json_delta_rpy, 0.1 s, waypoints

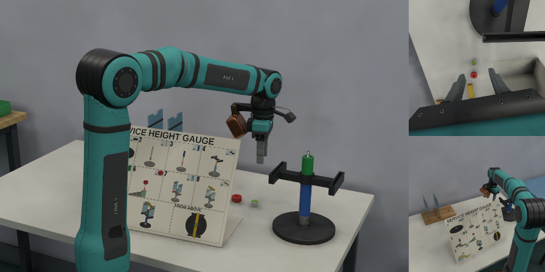R 602 -222 178, 0 -1 -100, -99 -15 0, 53. Camera -1015 -723 840, 87 37 -34, 39 -92 0

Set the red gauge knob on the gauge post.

{"arm": {"position": {"x": 13.2, "y": 70.9, "z": -90.0}, "rotation": {"roll": 0.5, "pitch": 0.1, "yaw": 4.0}}}
